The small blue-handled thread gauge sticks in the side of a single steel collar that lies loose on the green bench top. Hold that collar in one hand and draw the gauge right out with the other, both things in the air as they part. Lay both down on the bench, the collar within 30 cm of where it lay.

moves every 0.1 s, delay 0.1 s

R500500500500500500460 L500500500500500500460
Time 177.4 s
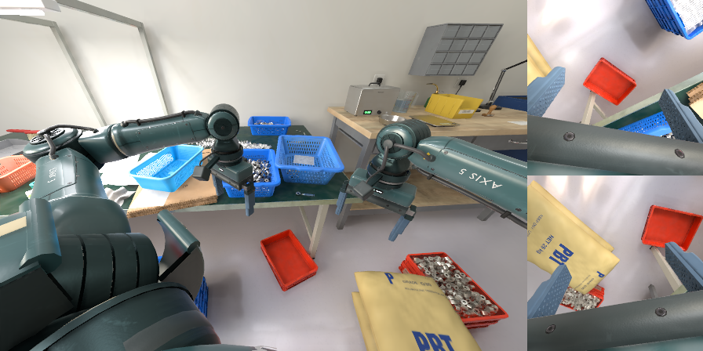C533 R559582325500600500424500566110e591534258 L478579341499600499424500566110e405536328

R500501501503503501460 L504501503502497500460
R500503502507507503460 L510503507504492500460
R500506504511512507460 L521507515507487499460
R500509506516516510460 L533511523510482499460
R501510507518519513460 L540514528512479499460
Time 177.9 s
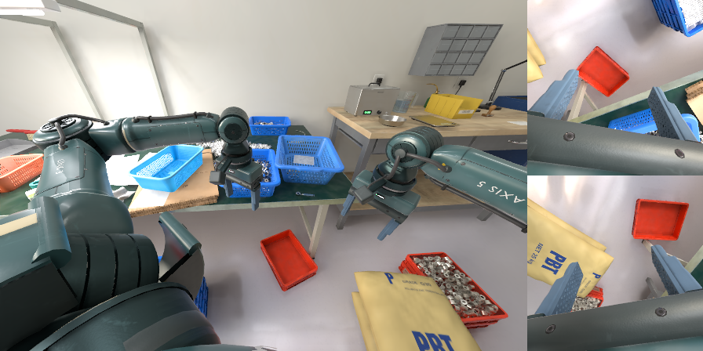C533 R559584326494599513435486574076e596537255 L485581346499600507415496553077e409532331

R501510506518519515468 L543516530512478498465
R500510506517518516500 L543516530512478498500
R500510507516518517500 L543516531513478498500
R501509507515517519500 L543516531513478498500
R501509506515516520500 L542517531512478498500
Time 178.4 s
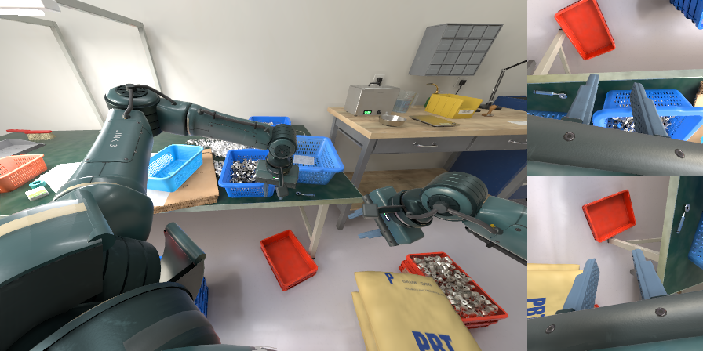C533 R559589330477584549474446580040e608550240 L509591362493595529401489512038e435520343

R501508505515515521500 L541518532513478498500
R501508505514514522500 L540518532513478498500
R501508505514513523500 L538520533513478499500e562513499
R501508505513511524500 L536521534513478499500e562518494
R501506505513509525500 L531522531511481499500e555523491
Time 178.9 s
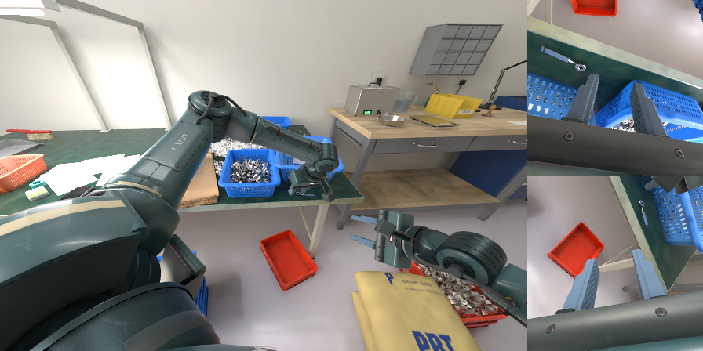C533 R560593332467558575518426565040e611568225 L529600378481588544404493473037e469523346

R501505504513508526500 L525523528509485499500e543530490
R501503502511507523500 L515520522506491499500e527528493
R501501502508505517500 L506515515e510520497
R500499501505502510500 L500508508e502510500
R500501500502500504500 Le499505501
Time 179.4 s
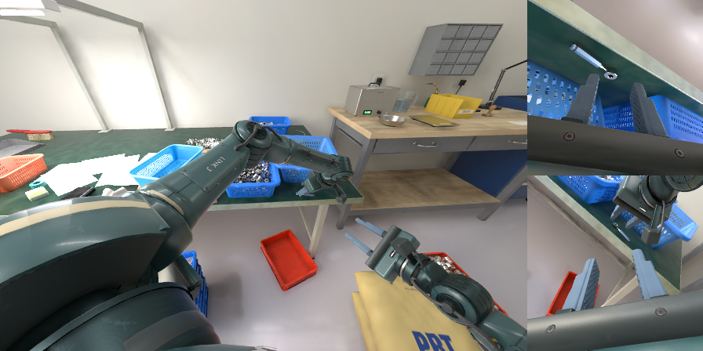C533 R560596334461524589557431544040e606584215 L541611390472582550413500451037e489537342

L500500501
hold
hold
hold
L498503505500499500500
L495506510500498500500
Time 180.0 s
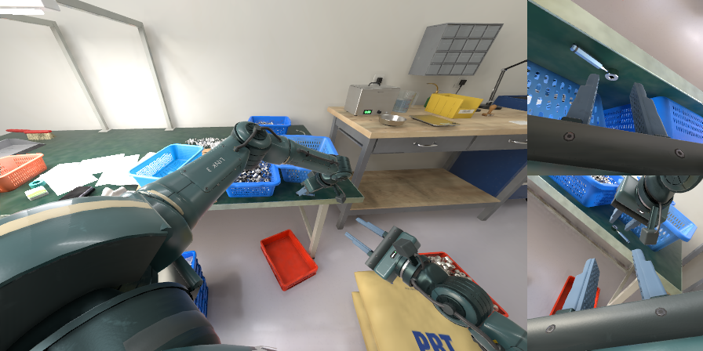C533 R560595334460521589560432543040e607583215 L541612391472582550413500451037e489537342

L493510515500498500500
L492513518500497500500
L492514516500497500500
L493513512500498500500
L495510508
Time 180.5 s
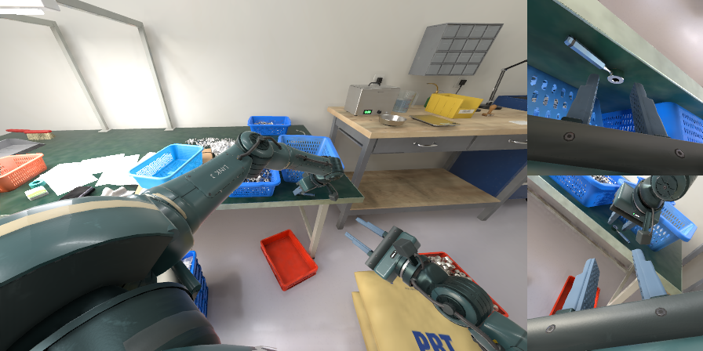C533 R560595334460521589560432543040e607583215 L537617399470582548415500447037e490543342

L498506504
L499503502
hold
hold
L499502501500500500463
hold
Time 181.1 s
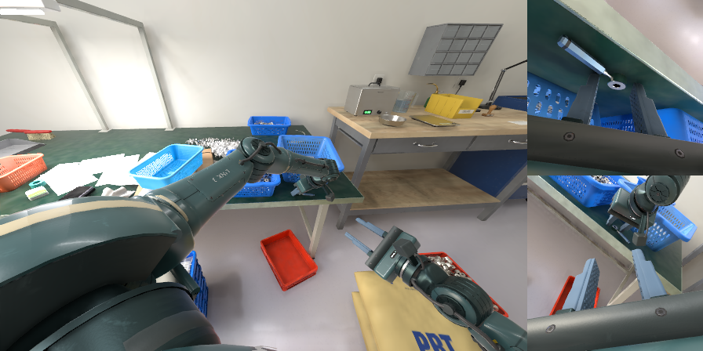C533 R560595334460521589560432543040e607583215 L536620401470582548415500447037e491546341

hold
hold
hold
hold
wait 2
R500500501499501503500 L500497498
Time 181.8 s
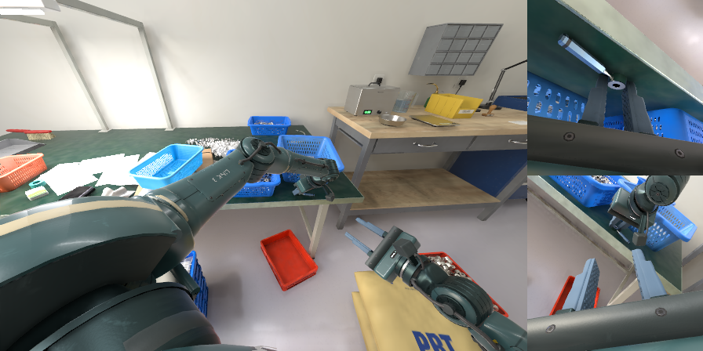C533 R560595334460521589560432543040e607583215 L536620401470582548415500447018e491546341

R500500501497502506500 L502492495500501500500
R499500502496502509500 L505485490500505499500
R499500502495502511500e497502501 L507482484499509498500e485477507
R499501503495503512500 L509483479498515497500
R498502504495503512500 L510486475497520497500
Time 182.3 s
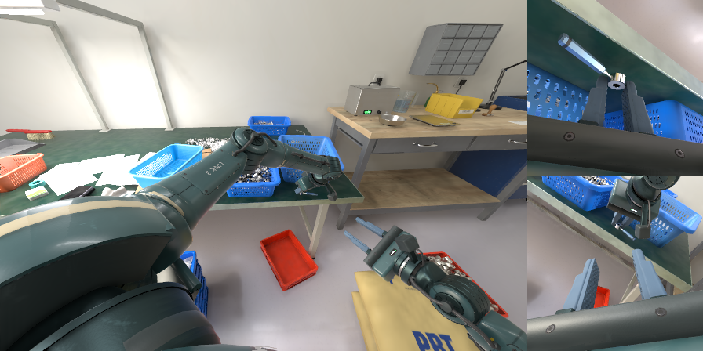C533 R560596335460521589569443545040e605585215 L538615397474583550412501453018e486540343

R497503505494503512500 L510488473497521496500
R498502506494503513500 L510488472497521496500
R497502507494503513500 L509489472497522496500e477487504
R497503508494503512500 L509491472497522496500e479489503
R496503508495503512500 L509492471497522496500e480491502
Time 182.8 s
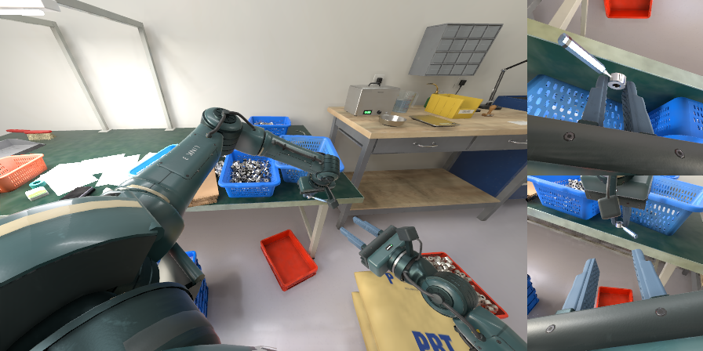C533 R559597338460521589583467545040e601590217 L543608382501586551401506491018e472530347

R496502508495503512500 L510492470497522496500
R497503508494503512500 L509493471497521497500
R497503507495503512500 L508493473497520497500
R497502505496502510500 L506495480498517497500
R499501503497502507500 L504497487498512498500
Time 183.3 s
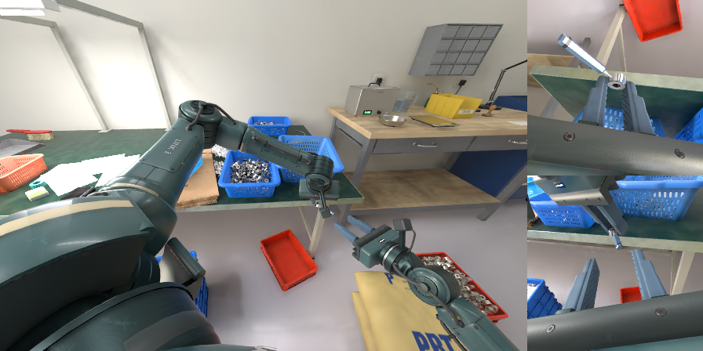C533 R557599342460521589590492542040e595594221 L547604366526588540406514531018e462527348

L502499494499506499500
R500501501
hold
L500501500500500500500
R500500500499500502493 L500500500
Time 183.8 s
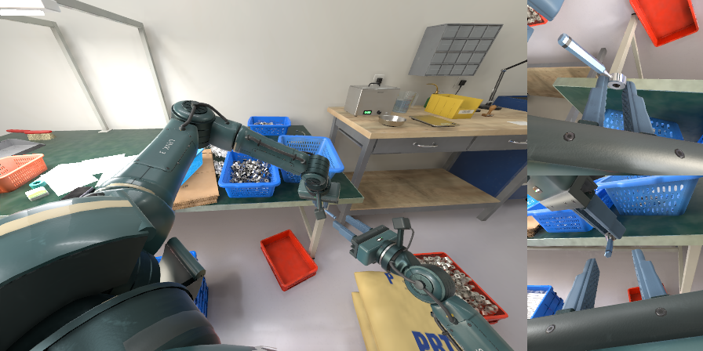C533 R556599343460521589591499541040e594595222 L549603363533587536411516542018e459528348

R499500500495502510500
R498500501491505520500
R497500502486508532500
R496499503482510541500
R496500504480511545500
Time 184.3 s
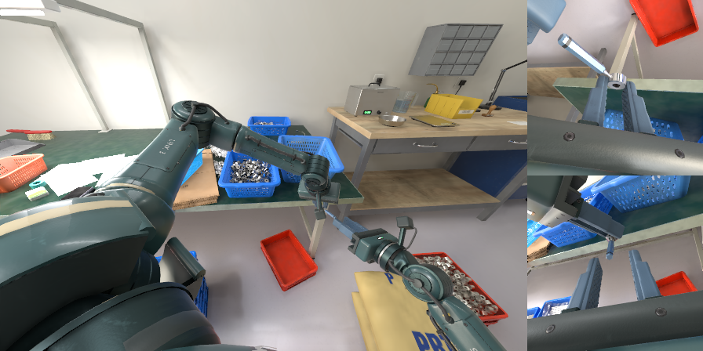C533 R556599343460521589589531532033e589598222 L549603363533587536411516542018e459528348

R496500504480511545500
R497500504480511546500
R497500504480511546500
R497501504480511546500
R497501505480511546500
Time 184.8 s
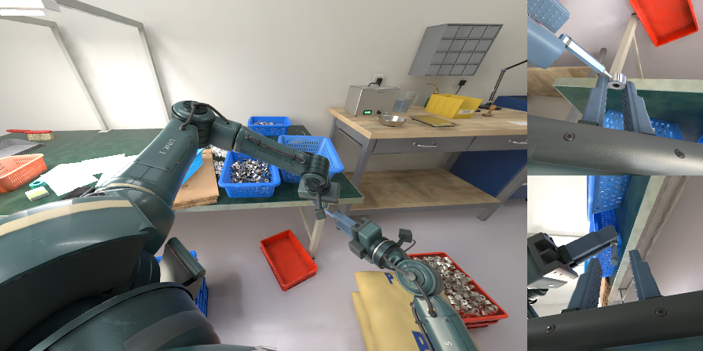C533 R554599346461521590533594492033e574607224 L549603363533587536411516542018e459528348

R497501505481511545500
R497500505481511545500
R497501505480511546500e474503509
R498501505480511546500e487501506
R498501504481511546500e498499503
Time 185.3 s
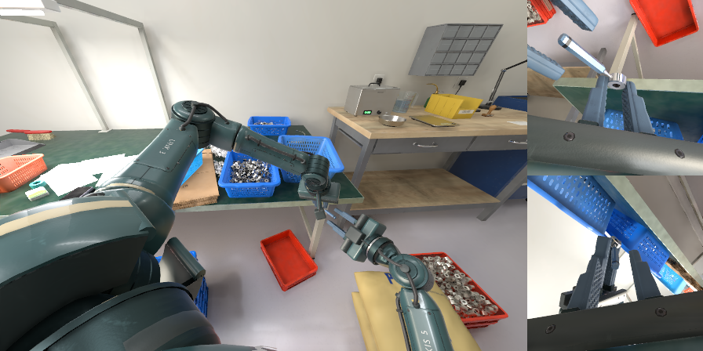C533 R552600348463521590446574460033e558610229 L549603363533587536411516542018e459528348

R498500504482511545500e500499502
R499500503485509537500e497499503
R499500502489506526500e500499502
R500500501494503514500
hold
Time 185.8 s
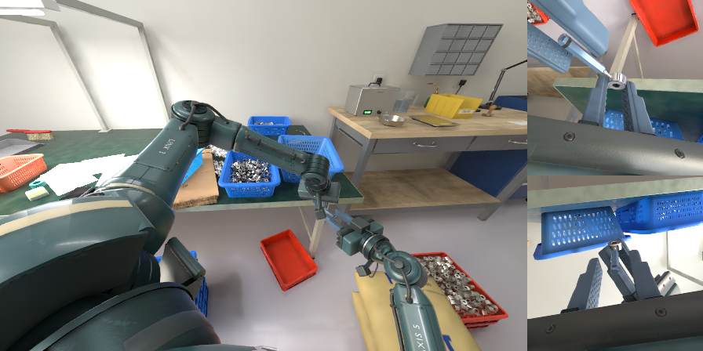C533 R552600350464521591408505462033e557609230 L549603363533587536411516542018e459528348

R500500500
hold
R500500500500500500483
R499500500
R499500501501500500469
hold
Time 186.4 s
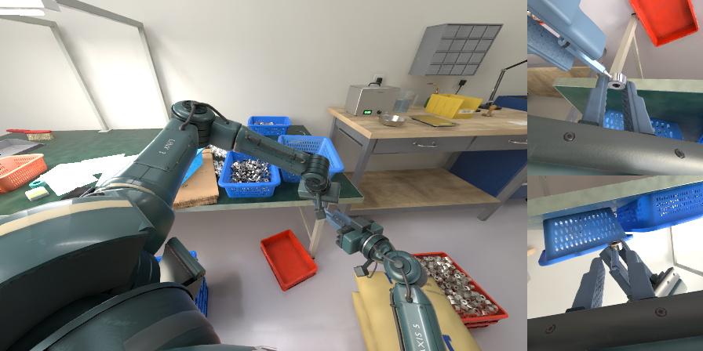C533 R552600350464521591407501463026e557609230 L549603363533587536411516542018e459528348

hold
hold
R499500500501500497500 L500500500
R499500500505497485500
R500500500511493472500
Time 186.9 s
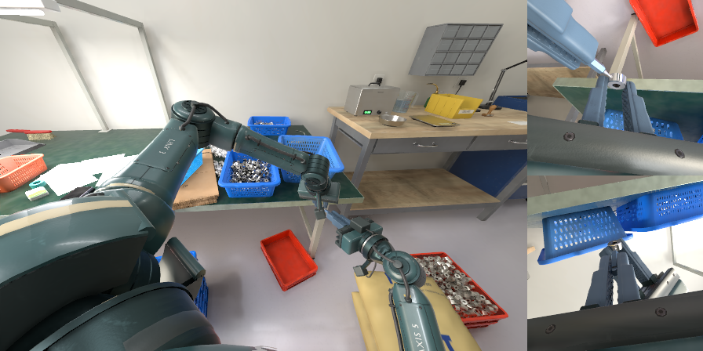C533 R551600350464520591407502463007e556609230 L549603363533587536411516542018e459528348

R500500500516491460500e529495495
R500500499519490453500
R500500499520489450500
R500500500520489450500
R500500500520489450500
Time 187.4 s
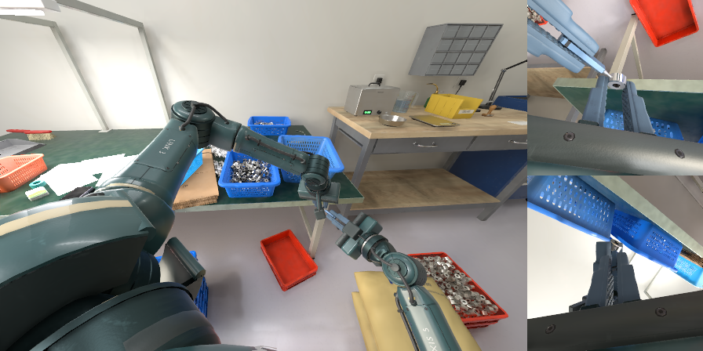C533 R551600350464520591446575462007e571606228 L549603363533587536411516542018e459528348

R501500500520489450500
R501500499520489449500e532480501
R501500499520489449500
R501500500520489450500
R500500500520489450500
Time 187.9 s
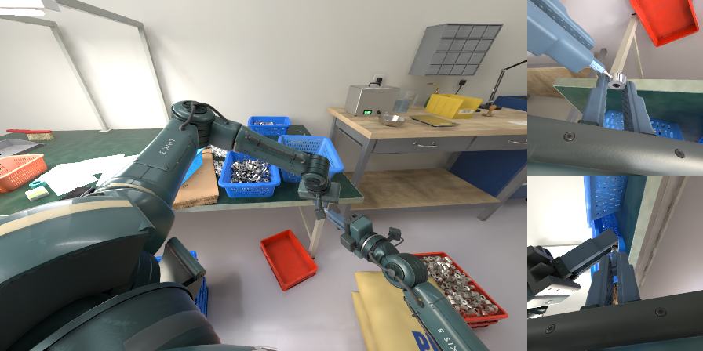C533 R551600350464520591541591495007e587597228 L549603363533587536411516542018e459528348

R501500500520489449500e522476506
R501500499520489450500
R501500499520489450500
R500500500520489450500
R500500500520489450500e503494501
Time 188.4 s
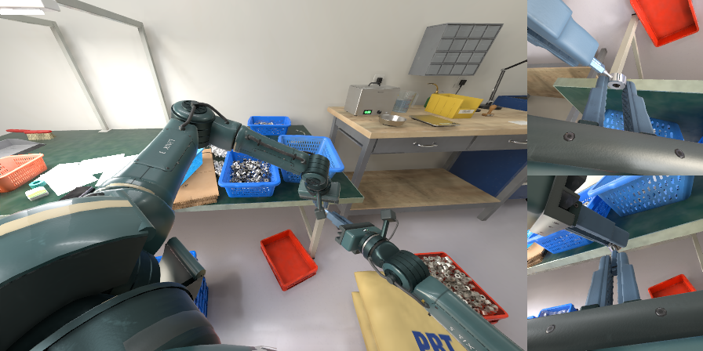C533 R551600350464520591593513534007e598585231 L549603362533587536411516542018e459528348

R500500499520489450500e500500499
R500501499520489450500e500500499
R500501499520489450500e501500500
R500500499520489450500e501499500
R501500499520489450500e501499500
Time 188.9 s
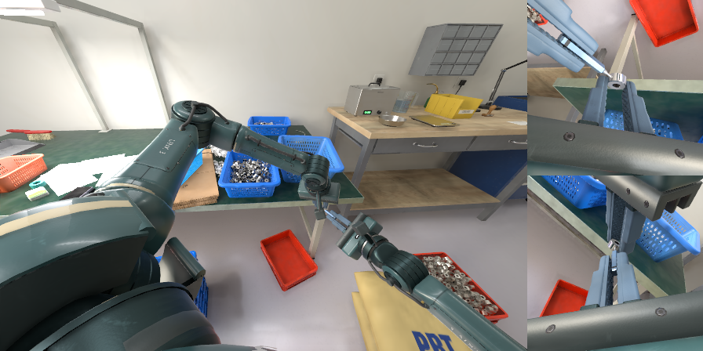C533 R551600350464520591558428539007e599584232 L549603363533588536411516542018e459528348

R500500499520489449500e501499500
R500500499519489453500e500500500
R500500499511493471500
hold
R500501500500500499500
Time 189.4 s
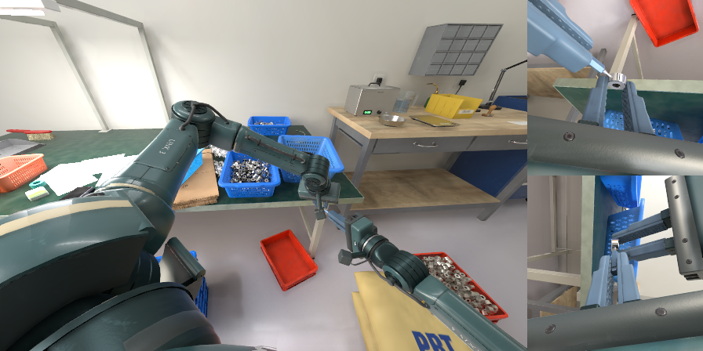C533 R551600350464520591468406508007e599583231 L549603362533588536411516542018e459528348

hold
R500500499498501504515
R500500499490505523500
R500500501483509543500
R500500501480511551500
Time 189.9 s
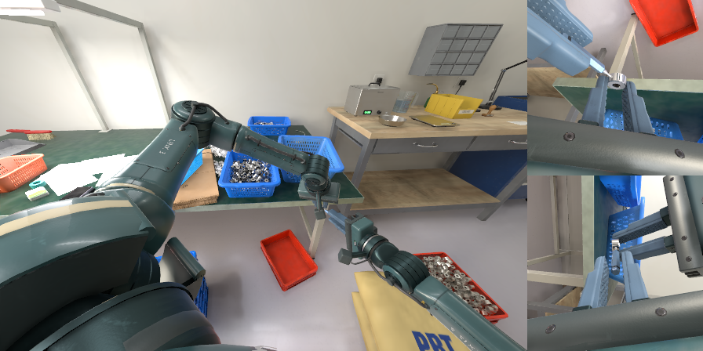C533 R552600350464521591482403515021e598585231 L549603363533587536411516542018e459528348

R500500501478512553500
R499499500478512553500
R500500500479512552500
R500500500479512552500
R500500500479512553500
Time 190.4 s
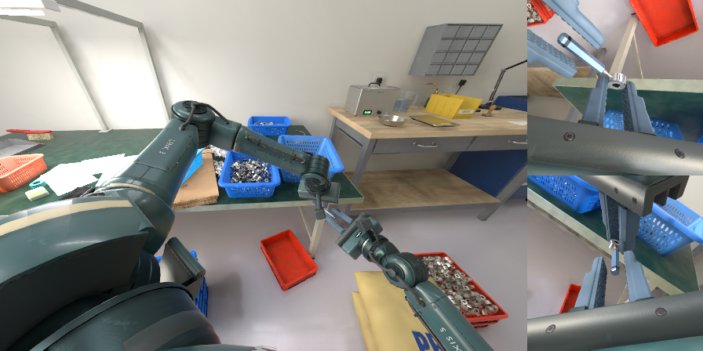C533 R551600350464521591574447542022e586598228 L549603363533587536411516542018e459528348

R500500500479512553500
R500500501479512553500
R500500501479512552500
R500500500478512552500
R500499500478512553500
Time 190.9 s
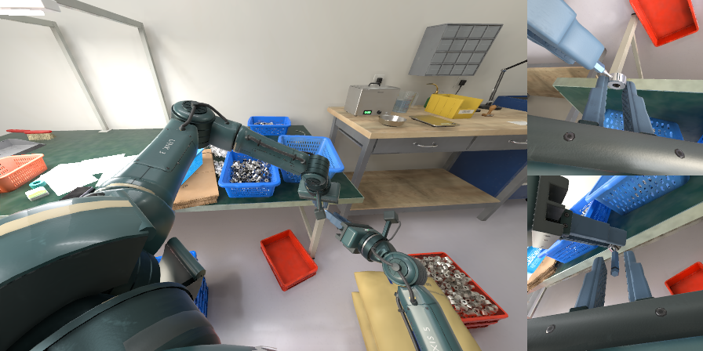C533 R551600350464521591583551522022e568607228 L549603363533587536411516542018e459528348

R499499500479512553500e473505505
R500500500479512553500e488502502
R500500500479512553500e496500501
R500500501478512553500e500500501
R500500500478511553500e499500501
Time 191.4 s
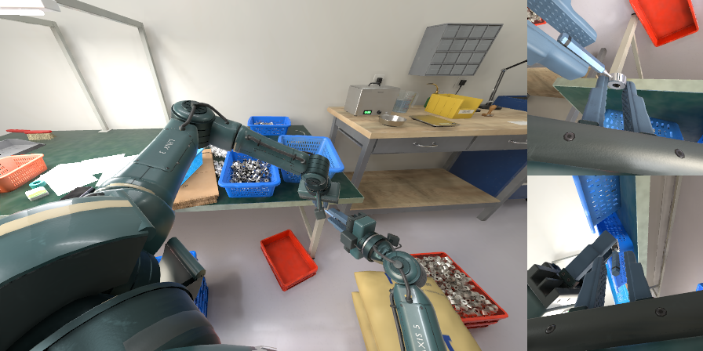C533 R551600350464520591499597478022e557609230 L549603363533587536411516542018e459528348

R500500500479511553500e501500500
R500500500479512553494e501500500
R500500500478512553500e500500500
R500499500479511552500e499500500
R500500500482510545500e503499500
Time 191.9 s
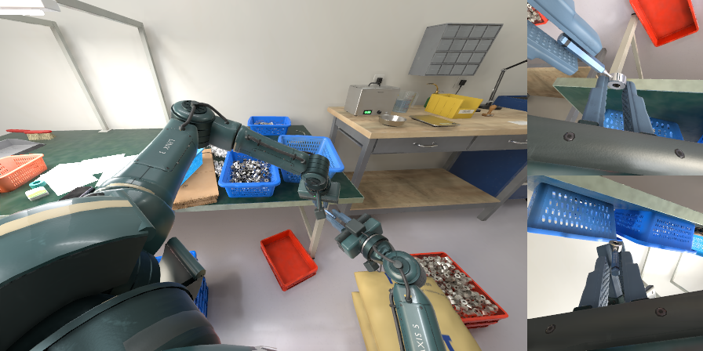C533 R552600350464520591420544458016e557609230 L549603363533587536411516542018e459528348

R500500500486507534484e501500500
R500500500497501506500
R500500500509495477500
R500500500517491459500
R500500500520489450500
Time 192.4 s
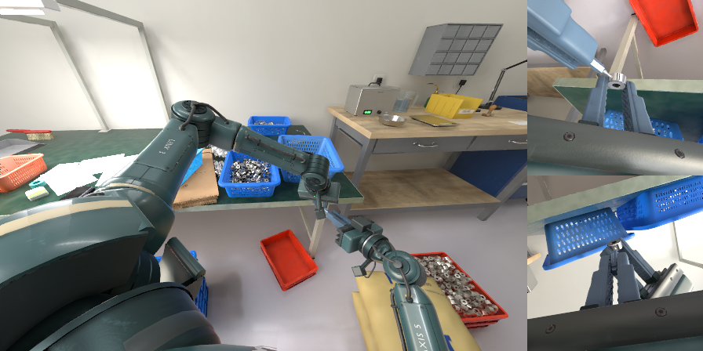C533 R551600350464521591407501463007e560609230 L549603363533587536411516542018e459528348

R500501500521489447500e535489496
R501501500521488447500
R501501500521488447500
R501500500521489447500
R501500500521489447500e531481501
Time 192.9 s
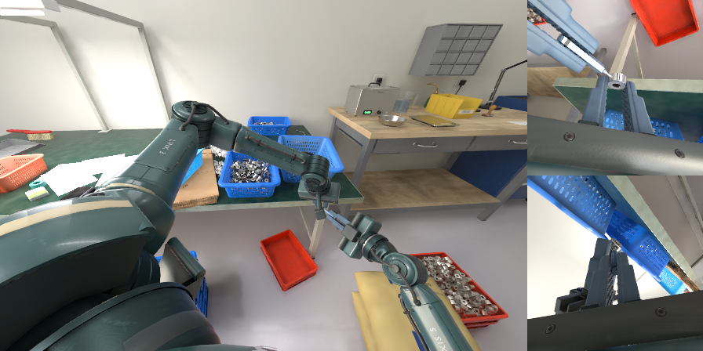C533 R551600350463520591465587466007e578603228 L549603363533587536411516542018e459528348

R501500500521489447500
R501500500521489447500
R501500500521488446500e525474505
R501500500521488447500
R501501500521489447500
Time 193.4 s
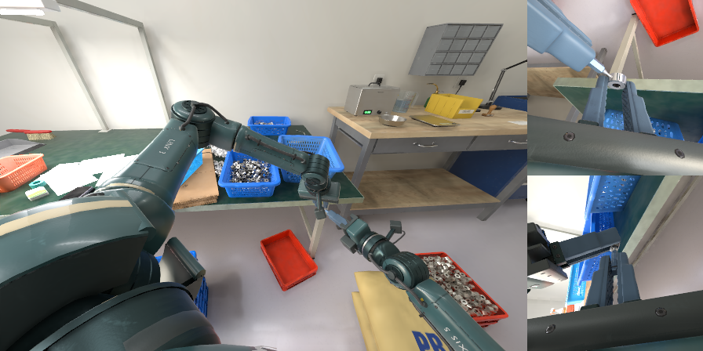C533 R551600350464521591555584503007e594591230 L549603363533587536411517542018e459528348

R500501500521489447500
R501500500521488447500
R501500500521488448500e504493502
R501500500521489448500e499502499
R500500499521489447500e498504499
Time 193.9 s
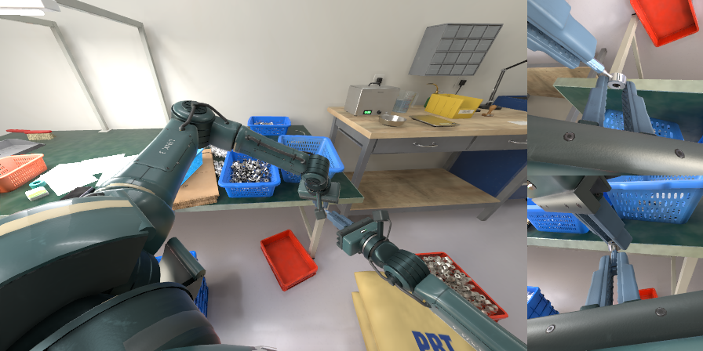C533 R552600350463521591592490539007e599582232 L549603363533587536411517542018e459528348

R500500500521489447500e500501499
R500500500522488447500e500501499
R500500500521488447500e501499500
R501500499521488447500e501499500
R501500499520489450500
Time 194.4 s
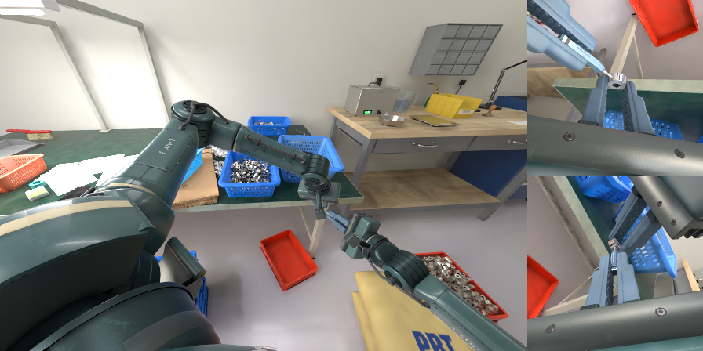C533 R552600350464520591526408531007e599583232 L549603363533587536411516542018e459528348

R500500500512494469500e500500500
R500501500504498489500
R500501499
hold
R500500499498501504515
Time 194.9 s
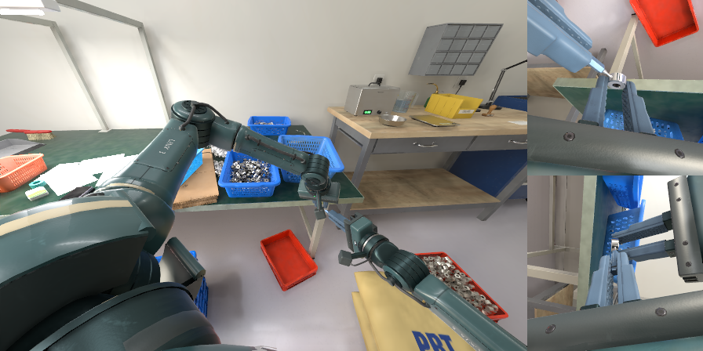C533 R552600350464520591467406508007e599582232 L549603363533587536411516542018e459528348

R500500500490505523500
R500500501482510543500
R499500501479512552500
R499500500479512553500
R500500500479512553500
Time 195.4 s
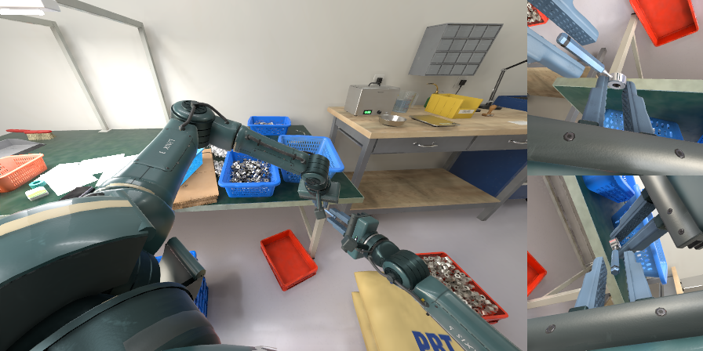C533 R552600350464521591522407530022e596588230 L549603363533587536411516542018e459528348

R500500500479512553500
R500500500479512553500
R500499500479512552500
R500500501479512552500
R499500501479512552500
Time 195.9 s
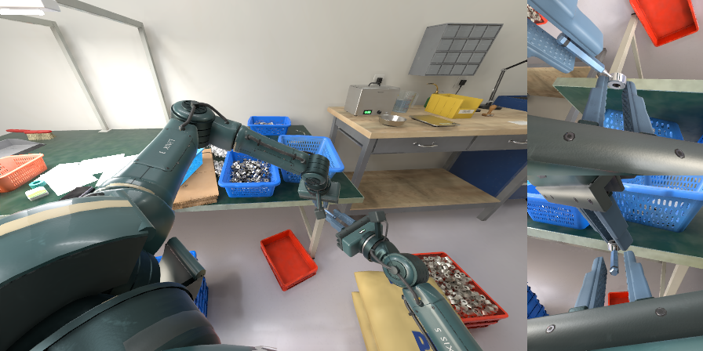C533 R552600350464521591591488539022e580602228 L549603363533587536411516542018e459528348

R500500500479512553500
R500499500479512553500
R500500500479512552500
R499500500479512552500
R499500500478512553500e482502504
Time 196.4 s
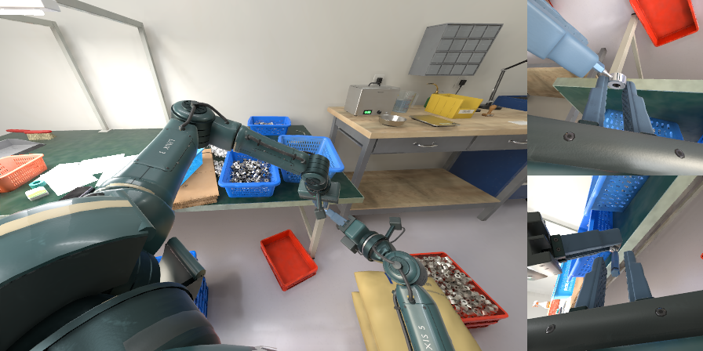C533 R552600350464521591565576509022e562609229 L549603363533587536411516542018e459528348

R500500501478512553500e499499501
R501500501479512553500e501499500
R500500500479512553500e500500500
R500500500478511553500e499500500
R500499500479511553494e501500500
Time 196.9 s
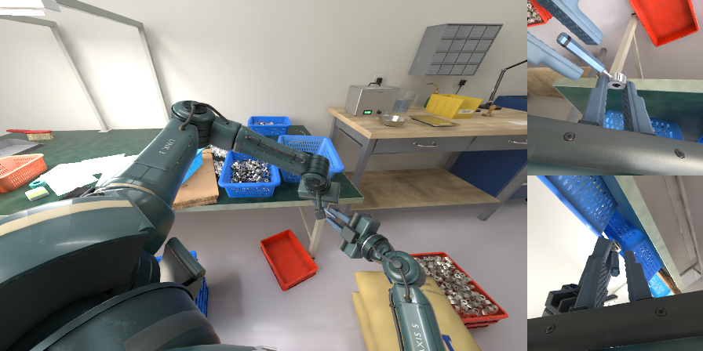C533 R551600350464521591459584465022e557609230 L549603363533587536411516542018e459528348

R500499500479512553500e500500500
R500500500479512552500e500500500
R500500500481510546500e501500500
R500500500486507534484e502500500
R500500500498501506500
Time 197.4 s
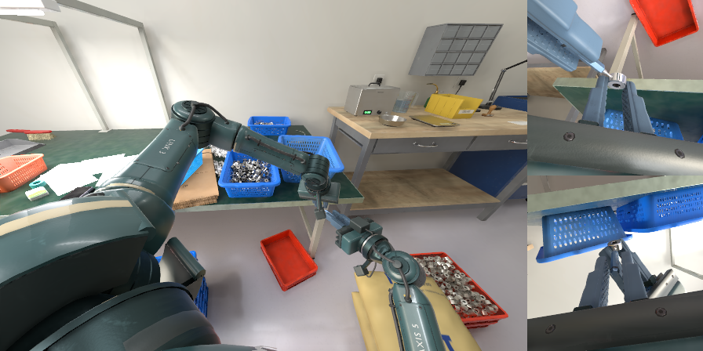C533 R551600350464521591407496464016e557609230 L549603363533587536411516542018e459528348

R500500500509495477500
R500501500516491459500
R500501500520489450500e534492495
R500501500521488447500
R501500499521488447500
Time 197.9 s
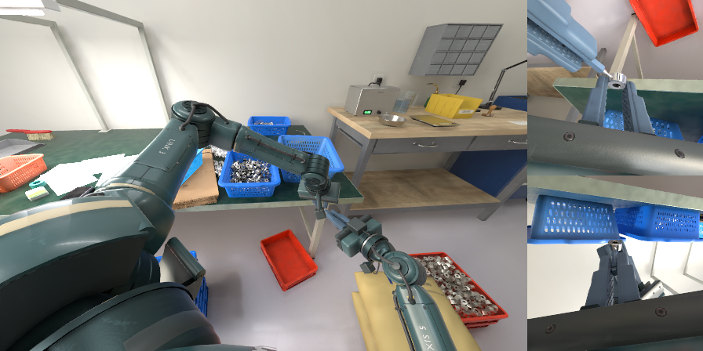C533 R551600351464520591414531459007e568607229 L549603363533587536411516542018e459528348

R501500500521489447500e532485498
R501500500521489447500
R501501500521489447500
R501501500521489447500e529477503
R501500500521488447500
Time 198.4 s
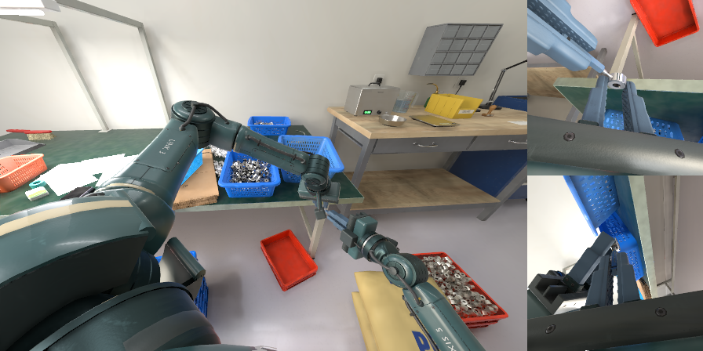C533 R551600350464520591506598480007e585599228 L549603363533587536411516542018e459528348

R501500500521488446500
R501500500521489447500
R501500500521489447500
R501500500521488447500
R500500500521488447500e507490503
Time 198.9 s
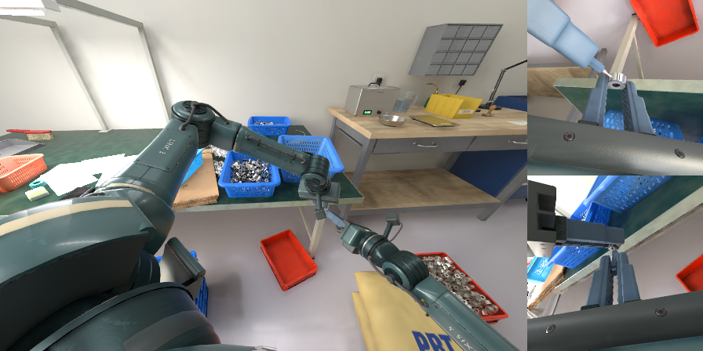C533 R551600350464521591587544524007e597586231 L549603363533587536411517542018e459528348

R500500500521489448500e501499501
R500500500522489448500e499501499
R500500500522488447500e499501500
R500500500521488447500e500500500
R500500500521489447500e501499500
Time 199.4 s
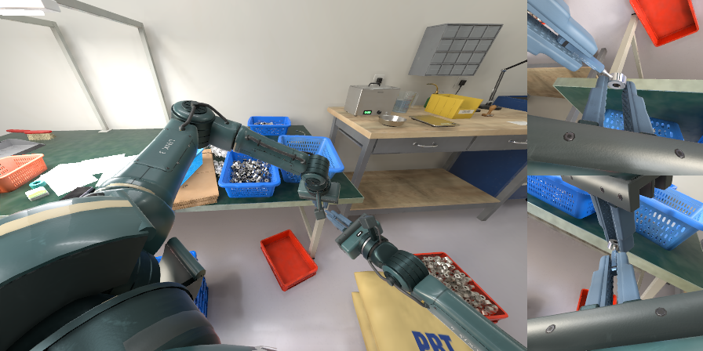C533 R551600350464520591576449541007e599583232 L549603363533587536411516542018e459528348

R500499500522488447500e501499500
R500500500521488447500e500500500
R500500500520489451500e500500500
R500500499512493469500
R500501499504498489500
